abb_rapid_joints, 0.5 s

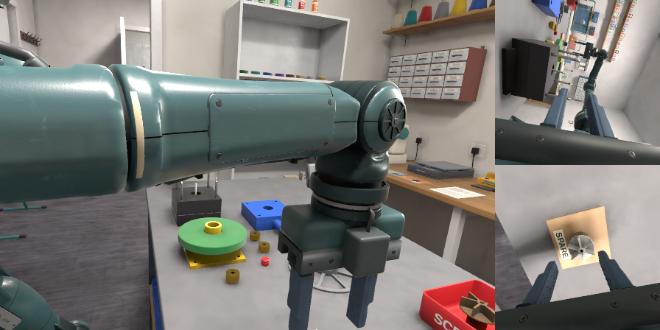R joints 96 80 -94 86 -89 93 -76, 420 -521 102, -1 0 -100, 99 -15 -1, 61. L joints 88 47 -119 78 17 72 149, 479 127 125, -15 -99 1, 1 1 100, 30. Torso joints 365. Base. Camera 203 -714 323, 48 85 -22, 88 -48 6
T_ROB_R: MoveAbsJ [96.4,80.5,-93.8,86.2,-89.1,92.9,-75.5], vmax, fine, tool0;
T_ROB_R: g_MoveTo 61.2;
T_ROB_L: MoveAbsJ [88.1,47.0,-119.3,77.9,17.1,72.0,148.6], vmax, fine, tool0;
T_ROB_L: g_MoveTo 29.8;
Set_torso [364.9];
Set_base [0.0,0.0,0.0];

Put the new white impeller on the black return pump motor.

T_ROB_R: MoveAbsJ [95.0,79.3,-94.3,85.0,-89.1,91.1,-75.3], vmax, fine, tool0;
T_ROB_L: MoveAbsJ [88.1,46.9,-119.3,77.8,17.1,72.0,148.6], vmax, fine, tool0;
Set_base [-0.1,-0.1,0.0];
